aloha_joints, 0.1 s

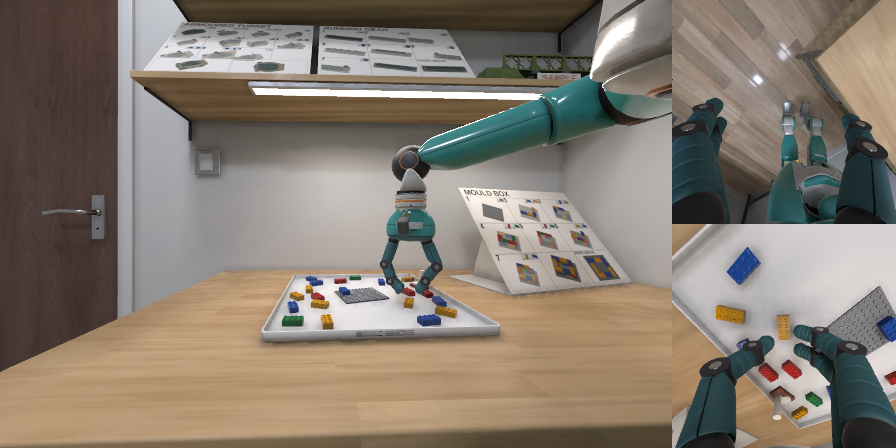R joints 122 122 -106 119 98 -76 0, 360 -479 42, 1 0 -100, 94 34 1, 21, tips 0 -19 145, 12 19 147, -12 18 146. L joints 138 69 -84 103 -63 95 -26, 470 156 219, 0 0 -100, 0 -100 0, 126, tips 0 75 145, 12 -74 147, -12 -74 147. Torso joints 383. Base. Head -46 0. Camera 158 -65 160, 70 -72 0, -72 -70 0
[2.407, 1.212, -1.473, 1.803, -1.103, 1.662, -0.451, 1.00, 0.000, 0.075, 0.145, 0.012, -0.074, 0.147, -0.012, -0.074, 0.147, 2.134, 2.134, -1.858, 2.078, 1.715, -1.331, -0.008, 0.17, 0.000, -0.019, 0.145, 0.012, 0.019, 0.147, -0.012, 0.018, 0.146, 0.383, 0.000, 0.000, 0.000, -0.800, -0.001]

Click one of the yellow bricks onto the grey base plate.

[2.407, 1.212, -1.473, 1.803, -1.104, 1.662, -0.451, 1.00, 0.000, 0.075, 0.145, 0.012, -0.074, 0.147, -0.012, -0.074, 0.147, 2.130, 2.131, -1.862, 2.083, 1.711, -1.323, -0.007, 0.17, 0.000, -0.020, 0.145, 0.012, 0.019, 0.147, -0.012, 0.018, 0.146, 0.383, 0.000, 0.000, 0.000, -0.798, -0.001]
